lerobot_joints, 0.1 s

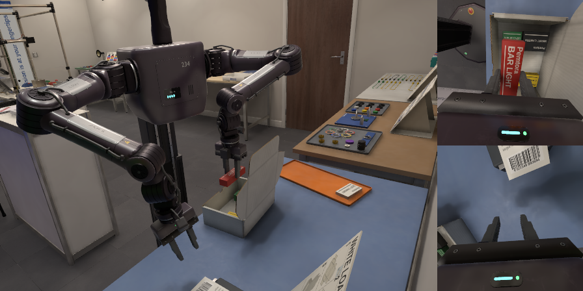R joints 87 55 -113 96 -53 1 -48, 492 -249 115, 10 20 -97, -4 -98 -21, 40. L joints 93 27 -114 126 -70 -11 112, 307 80 156, 0 1 -100, 97 26 0, 35. Torso joints 834. Base. Camera 1066 -546 675, -74 56 -38, 62 78 -7
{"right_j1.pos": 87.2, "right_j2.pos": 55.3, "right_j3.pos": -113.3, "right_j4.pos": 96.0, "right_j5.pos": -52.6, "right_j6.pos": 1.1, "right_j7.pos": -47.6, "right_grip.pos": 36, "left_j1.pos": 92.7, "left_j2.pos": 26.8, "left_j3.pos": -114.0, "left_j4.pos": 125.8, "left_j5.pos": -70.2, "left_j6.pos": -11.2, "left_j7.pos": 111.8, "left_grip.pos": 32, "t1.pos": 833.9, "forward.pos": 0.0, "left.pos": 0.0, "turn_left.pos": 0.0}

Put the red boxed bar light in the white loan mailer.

{"right_j1.pos": 87.2, "right_j2.pos": 55.2, "right_j3.pos": -113.3, "right_j4.pos": 96.1, "right_j5.pos": -52.7, "right_j6.pos": 1.1, "right_j7.pos": -47.5, "right_grip.pos": 36, "left_j1.pos": 86.8, "left_j2.pos": 18.6, "left_j3.pos": -115.1, "left_j4.pos": 117.0, "left_j5.pos": -67.4, "left_j6.pos": -14.5, "left_j7.pos": 112.9, "left_grip.pos": 24, "t1.pos": 833.9, "forward.pos": 0.0, "left.pos": 0.0, "turn_left.pos": 0.0}
